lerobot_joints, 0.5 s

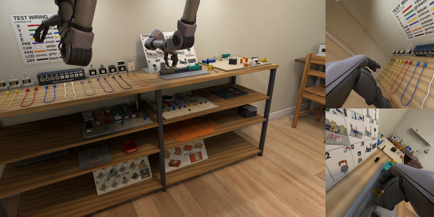R joints 14 -1 75 -37 -94 98, 459 -372 919, 0 1 -100, -15 -99 -1, 23, tips 14 27 124, 22 65 125, 5 66 126, -12 42 58, -28 40 52. L joints 10 16 130 155 106 -143, 473 334 1141, 12 23 -97, -62 -74 -25, 96, tips 15 12 123, 26 -105 124, 5 -106 125, -16 -106 122, -40 -102 103. Torso joints 701. Base. Camera -724 543 1236, 75 -53 -39, -59 -81 -5
{"right_j1.pos": 13.7, "right_j2.pos": -0.7, "right_j3.pos": 74.7, "right_j4.pos": -36.8, "right_j5.pos": -94.2, "right_j6.pos": 97.9, "right_grip.pos": 24, "right_thumb_x.pos": 14.2, "right_thumb_y.pos": 27.2, "right_thumb_z.pos": 124.4, "right_index_x.pos": 22.1, "right_index_y.pos": 65.3, "right_index_z.pos": 125.3, "right_middle_x.pos": 5.0, "right_middle_y.pos": 66.0, "right_middle_z.pos": 125.9, "right_ring_x.pos": -11.6, "right_ring_y.pos": 41.8, "right_ring_z.pos": 57.6, "right_little_x.pos": -27.6, "right_little_y.pos": 39.5, "right_little_z.pos": 52.3, "left_j1.pos": 10.3, "left_j2.pos": 16.5, "left_j3.pos": 130.1, "left_j4.pos": 155.1, "left_j5.pos": 106.1, "left_j6.pos": -143.5, "left_grip.pos": 100, "left_thumb_x.pos": 15.0, "left_thumb_y.pos": 12.0, "left_thumb_z.pos": 123.1, "left_index_x.pos": 25.9, "left_index_y.pos": -105.4, "left_index_z.pos": 124.4, "left_middle_x.pos": 5.0, "left_middle_y.pos": -106.2, "left_middle_z.pos": 125.3, "left_ring_x.pos": -16.1, "left_ring_y.pos": -106.3, "left_ring_z.pos": 121.7, "left_little_x.pos": -39.7, "left_little_y.pos": -102.0, "left_little_z.pos": 103.2, "t1.pos": 701.2, "forward.pos": 0.0, "left.pos": 0.0, "turn_left.pos": 0.0}

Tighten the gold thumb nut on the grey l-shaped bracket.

{"right_j1.pos": -3.2, "right_j2.pos": 7.9, "right_j3.pos": 96.7, "right_j4.pos": -14.4, "right_j5.pos": -63.5, "right_j6.pos": 39.2, "right_grip.pos": 35, "right_thumb_x.pos": 15.1, "right_thumb_y.pos": 23.2, "right_thumb_z.pos": 124.4, "right_index_x.pos": 22.1, "right_index_y.pos": 70.3, "right_index_z.pos": 125.3, "right_middle_x.pos": 5.0, "right_middle_y.pos": 72.0, "right_middle_z.pos": 124.9, "right_ring_x.pos": -11.6, "right_ring_y.pos": 40.5, "right_ring_z.pos": 64.0, "right_little_x.pos": -27.5, "right_little_y.pos": 38.3, "right_little_z.pos": 57.8, "left_j1.pos": 10.2, "left_j2.pos": 16.3, "left_j3.pos": 130.2, "left_j4.pos": 154.9, "left_j5.pos": 106.0, "left_j6.pos": -143.5, "left_grip.pos": 100, "left_thumb_x.pos": 15.0, "left_thumb_y.pos": 11.9, "left_thumb_z.pos": 123.1, "left_index_x.pos": 25.9, "left_index_y.pos": -105.4, "left_index_z.pos": 124.4, "left_middle_x.pos": 5.0, "left_middle_y.pos": -106.2, "left_middle_z.pos": 125.3, "left_ring_x.pos": -16.1, "left_ring_y.pos": -106.3, "left_ring_z.pos": 121.7, "left_little_x.pos": -39.7, "left_little_y.pos": -102.0, "left_little_z.pos": 103.2, "t1.pos": 701.2, "forward.pos": 0.0, "left.pos": -0.2, "turn_left.pos": 0.0}
